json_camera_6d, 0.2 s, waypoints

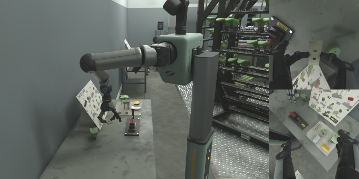R 53 -147 1826, -43 89 -16, -71 -22 67, 126, tips 0 -75 145, 23 74 147, 0 74 147, -23 74 147. L -175 214 1443, 2 95 32, -85 18 -49, 26, tips 0 24 129, 23 -77 145, 0 -19 130, -23 -80 144. Base. Camera 773, -1 -95 -32
{"right": {"position": [0.053, -0.147, 1.826], "rotation": [-0.556, -0.403, -0.727, -0.712, -0.221, 0.667], "gripper": 0.126, "thumb": [0.000, -0.075, 0.145], "index": [0.023, 0.074, 0.147], "middle": [0.000, 0.074, 0.147], "ring": [-0.023, 0.074, 0.147]}, "left": {"position": [-0.175, 0.214, 1.443], "rotation": [0.519, 0.260, -0.814, -0.855, 0.182, -0.486], "gripper": 0.026, "thumb": [0.000, 0.024, 0.129], "index": [0.023, -0.077, 0.145], "middle": [0.000, -0.019, 0.130], "ring": [-0.023, -0.080, 0.144]}, "base": [0.000, 0.000, 0.000]}

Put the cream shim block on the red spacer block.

{"right": {"position": [0.054, -0.147, 1.826], "rotation": [-0.556, -0.403, -0.727, -0.712, -0.222, 0.667], "gripper": 0.126, "thumb": [0.000, -0.075, 0.145], "index": [0.023, 0.074, 0.147], "middle": [0.000, 0.074, 0.147], "ring": [-0.023, 0.074, 0.147]}, "left": {"position": [-0.131, 0.193, 1.485], "rotation": [0.356, 0.286, -0.890, -0.934, 0.141, -0.328], "gripper": 0.011, "thumb": [0.000, 0.019, 0.127], "index": [0.023, -0.077, 0.145], "middle": [0.000, -0.012, 0.127], "ring": [-0.023, -0.078, 0.145]}, "base": [0.000, 0.000, 0.000]}
